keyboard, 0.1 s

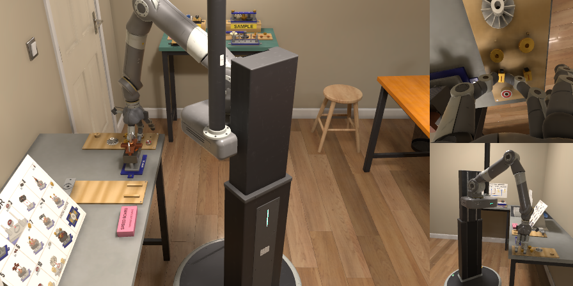R -356 1011 1612, 0 100 0, 26 0 97, 10, tips 0 -18 176, 30 112 167, 0 16 178, -30 113 166. Base. Camera 1863, 0 54 84, 100 1 0

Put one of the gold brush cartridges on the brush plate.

> r5 x10 index 0 -5 3 ring 0 -2 1
